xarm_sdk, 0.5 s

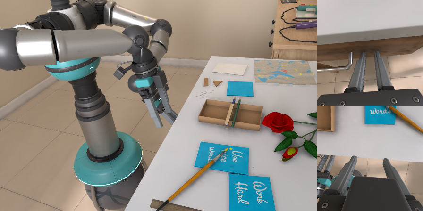R 462 -209 227, 21 1 -98, -1 -100 -1, 60. L 439 -29 48, 68 0 -73, 0 -100 0, 18. Camera 714 -717 642, -38 74 -55, 92 39 -12
right.set_servo_cartesian([462.3, -208.8, 226.9, -179.5, -12.2, -0.5])
right.set_gripper_position(641)
left.set_servo_cartesian([439.2, -29.3, 48.3, -180.0, -43.2, -0.1])
left.set_gripper_position(188)

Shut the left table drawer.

right.set_servo_cartesian([462.5, -208.8, 226.7, -179.5, -12.2, -0.4])
left.set_servo_cartesian([467.3, -29.4, 48.1, -180.0, -44.7, -0.1])
